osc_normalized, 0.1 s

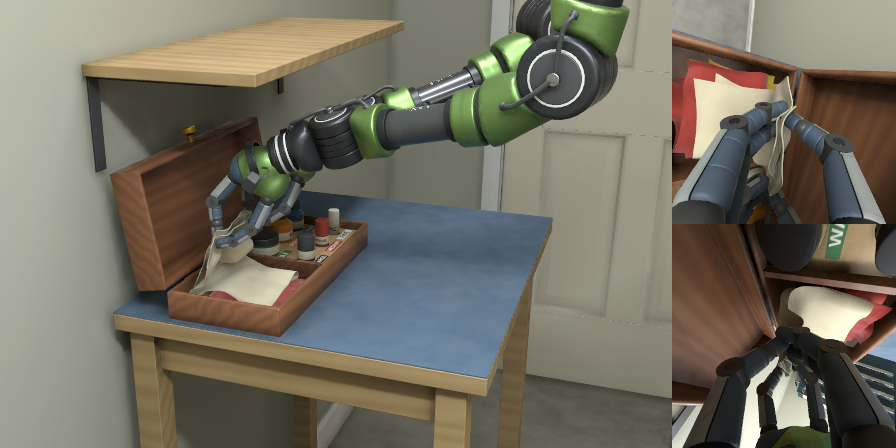R 623 101 122, 43 48 -76, -89 7 -45, 0, tips 0 -3 144, 12 0 145, -12 9 146. L 632 189 118, 48 21 -85, 86 5 50, 0, tips 0 6 145, 12 -4 147, -12 -4 147. Base. Camera 86 1276 559, 30 -89 -33, -95 -32 0

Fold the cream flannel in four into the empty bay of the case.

[-0.028, -0.001, -0.025, 0.005, 0.045, -0.001, 1.00, 0.000, 0.000, 0.000, 0.000, 0.000, 0.000, 0.000, 0.000, 0.000, -0.021, 0.002, -0.024, -0.003, 0.042, 0.001, 1.00, 0.000, 0.000, 0.000, 0.000, 0.000, 0.000, 0.000, 0.000, 0.000, 0.000, 0.000, 0.000]
